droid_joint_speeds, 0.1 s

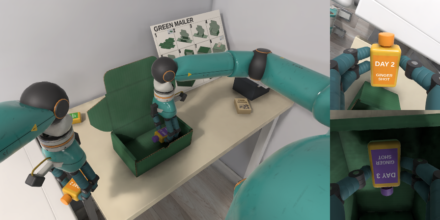R joints 100 44 -64 96 -97 95 73, 508 -62 49, 0 0 -100, -100 0 0, 37, tips 0 -26 145, 12 28 146, -12 28 146. L joints 124 89 -90 124 -76 82 87, 427 258 136, 1 1 -100, 89 46 1, 37, tips 0 27 145, 12 -27 146, -12 -27 146. Torso joints 386. Base. Camera 62 297 617, 60 -49 -64, -62 -78 2

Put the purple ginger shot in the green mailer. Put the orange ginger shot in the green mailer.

[0.02, 0.01, -0.25, -0.04, 0.00, -0.25, -0.01, 0.82, 0.000, 0.000, 0.000, 0.000, 0.000, 0.000, 0.000, 0.000, 0.000, 0.00, 0.00, 0.00, 0.00, 0.00, 0.00, 0.00, 0.82, 0.000, 0.000, 0.000, 0.000, 0.000, 0.000, 0.000, 0.000, 0.000, 0.001, 0.000, 0.000, 0.00]
